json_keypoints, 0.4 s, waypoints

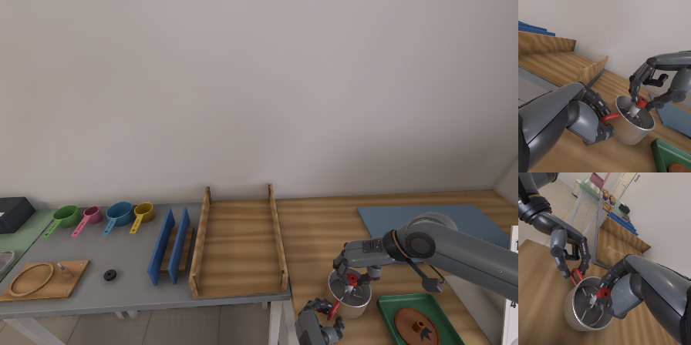R 480 -186 94, 0 0 -100, 21 98 0, 16, tips 16 29 123, 25 61 124, 6 64 125, -13 41 57. L 415 -137 44, 57 -65 -50, -75 -66 1, 18, tips 17 -30 123, 25 -64 125, 6 -64 124, -13 -40 67. Base. Camera 137 9 651, 81 8 -59, 10 -99 0
{"right": {"points": [479.6, -185.7, 214.2, 476.1, -203.7, 94.2, 483.6, -168.2, 94.2], "thumb": [16.4, 29.4, 123.0], "index": [24.7, 60.6, 124.2], "middle": [5.6, 63.6, 124.6], "ring": [-13.4, 41.3, 57.4]}, "left": {"points": [346.3, -58.7, 104.0, 400.6, -149.3, 44.0, 429.1, -124.0, 43.7], "thumb": [17.0, -29.6, 123.2], "index": [25.1, -64.4, 124.5], "middle": [5.6, -64.2, 124.3], "ring": [-13.1, -40.2, 67.1]}, "base": [0.0, 0.0, 0.000]}

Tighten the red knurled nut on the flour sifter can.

{"right": {"points": [479.0, -185.8, 214.0, 474.1, -194.1, 93.9, 486.0, -176.4, 94.1], "thumb": [22.4, 67.0, 105.1], "index": [22.8, 41.9, 116.2], "middle": [5.6, 42.6, 114.5], "ring": [-13.3, 41.5, 56.9]}, "left": {"points": [346.3, -58.8, 104.1, 400.6, -149.4, 44.1, 429.2, -124.1, 43.8], "thumb": [17.3, -29.3, 123.2], "index": [25.0, -64.0, 124.4], "middle": [5.6, -64.3, 124.3], "ring": [-13.1, -40.2, 67.2]}, "base": [0.0, -0.1, 0.000]}
